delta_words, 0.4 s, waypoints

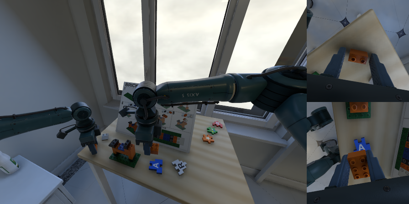R -18 321 250, 1 100 0, 15 0 99, 31. L -286 431 334, -1 100 -1, -38 1 92, 46. Base. Camera 448, 0 48 88, 100 0 0

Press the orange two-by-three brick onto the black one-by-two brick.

R left 68 up 5 away 30 tipaway 1 cw 11 close 31 L right 0 tipaway 0 B500500500
